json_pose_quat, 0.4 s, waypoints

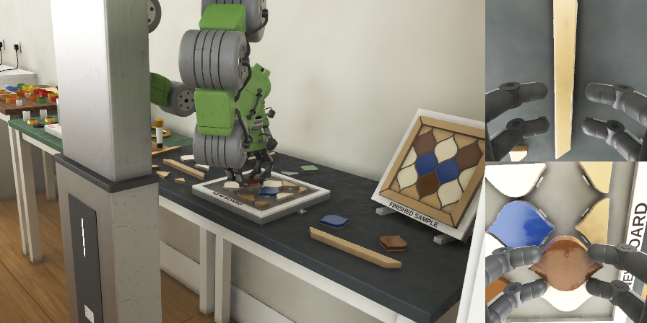R 255 -75 52, 0 0 -100, -100 -1 0, 39, tips 18 -28 130, 18 26 131, -18 26 131, -18 -27 131. L 516 175 39, 0 0 -100, -1 -100 0, 32, tips 19 24 131, 18 -24 131, -18 -23 131, -18 23 131. Base. Camera -559 -920 463, 65 70 -29, 74 -68 3
{"right": {"position": [0.255, -0.075, 0.052], "rotation": [0.002, -0.711, 0.703, 0.001], "gripper": 0.039, "thumb": [0.018, -0.028, 0.130], "index": [0.018, 0.026, 0.131], "middle": [-0.018, 0.026, 0.131], "ring": [-0.018, -0.027, 0.131]}, "left": {"position": [0.516, 0.175, 0.039], "rotation": [0.001, -1.000, 0.005, -0.001], "gripper": 0.032, "thumb": [0.019, 0.024, 0.131], "index": [0.018, -0.024, 0.131], "middle": [-0.018, -0.023, 0.131], "ring": [-0.018, 0.023, 0.131]}, "base": [0.000, 0.000, 0.000]}

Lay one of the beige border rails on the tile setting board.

{"right": {"position": [0.256, -0.074, 0.042], "gripper": 0.024, "thumb": [0.018, -0.024, 0.129], "index": [0.018, 0.020, 0.128], "middle": [-0.018, 0.020, 0.129], "ring": [-0.018, -0.019, 0.128]}, "left": {"position": [0.518, 0.178, 0.025], "middle": [-0.018, -0.023, 0.130]}}
